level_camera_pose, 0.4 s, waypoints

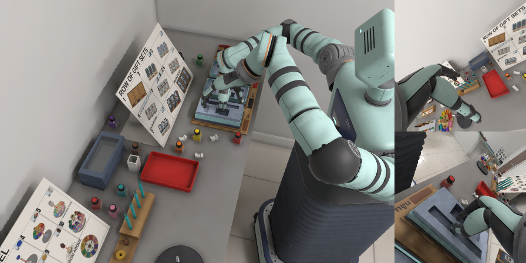R 104 1081 951, 2 100 8, -26 8 -96, 2, tips 13 29 104, 14 48 104, 6 38 53. L 67 707 644, 0 100 0, 100 0 4, 81, tips 13 10 103, 18 -89 104, 3 -90 105. Base. Camera 1142, 0 79 61, 100 0 0
R526770488502600508474508404002t500500500i500500500m500500500 L517677411500600500600500504081t500500500i500500500m500500500 B500500500

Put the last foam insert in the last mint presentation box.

R526771488502600507474507404000t501515495i502486494
